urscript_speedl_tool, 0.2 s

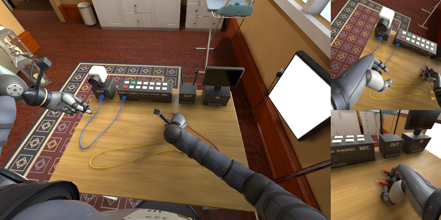R 9 651 404, -37 86 36, 70 0 72, 5, tips 17 33 106, 18 62 108, 6 44 74, -10 40 66, -22 39 60. L -307 446 334, 72 68 -12, 40 -56 -73, 13, tips 15 -27 124, 15 -67 125, 6 -44 74, -10 -40 66, -21 -39 59. Base. Head 12 53. Camera 1409, -2 80 59, 100 2 0

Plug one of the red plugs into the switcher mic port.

speedl(in_tool([0.000, 0.000, 0.000, 0.00, 0.00, 0.00]), a=5) # right
rq_move(249) # right
set_thumb([0.000, 0.000, 0.000]) # right
set_index([0.005, -0.021, 0.000]) # right
set_middle([0.000, 0.000, 0.000]) # right
set_ring([0.000, 0.000, 0.000]) # right
set_little([0.000, 0.000, 0.000]) # right
speedl(in_tool([0.000, 0.000, 0.000, 0.00, 0.00, 0.00]), a=5) # left
rq_move(219) # left
set_thumb([0.000, 0.000, 0.000]) # left
set_index([0.000, 0.000, 0.000]) # left
set_middle([0.000, 0.000, 0.000]) # left
set_ring([0.000, 0.000, 0.000]) # left
set_little([0.000, 0.000, 0.000]) # left
set_base([0.000, 0.000, 0.00])
set_head([0.00, 0.00])
